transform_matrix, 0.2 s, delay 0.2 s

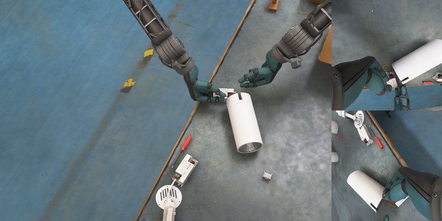R 510 245 62, -13 98 -16, 45 -9 -89, 0, tips 15 40 124, 17 53 126, 6 44 67, -10 41 59. L 442 296 77, 60 -76 -23, 14 -19 97, 4, tips 15 -33 124, 16 -60 125, 7 -44 74, -10 -40 66. Base. Camera 1242 498 1352, -42 -27 -87, -42 90 -8
right matrix: 0.885 0.447 -0.127 0.510 0.185 -0.089 0.979 0.245 0.426 -0.890 -0.162 0.062; gripper: 0.000; thumb: 0.015 0.040 0.124; index: 0.017 0.053 0.126; middle: 0.006 0.044 0.067; ring: -0.010 0.041 0.059
left matrix: 0.786 0.137 0.602 0.442 0.618 -0.191 -0.763 0.296 0.010 0.972 -0.235 0.077; gripper: 0.004; thumb: 0.015 -0.033 0.124; index: 0.016 -0.060 0.125; middle: 0.007 -0.044 0.074; ring: -0.010 -0.040 0.066
base: 0.000 0.000 0.000

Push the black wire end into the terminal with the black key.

right matrix: 0.910 0.403 -0.099 0.507 0.152 -0.103 0.983 0.244 0.386 -0.909 -0.155 0.063; thumb: 0.016 0.047 0.123; index: 0.018 0.047 0.124
left matrix: 0.786 0.137 0.603 0.442 0.618 -0.191 -0.763 0.296 0.011 0.972 -0.235 0.077; index: 0.015 -0.061 0.125
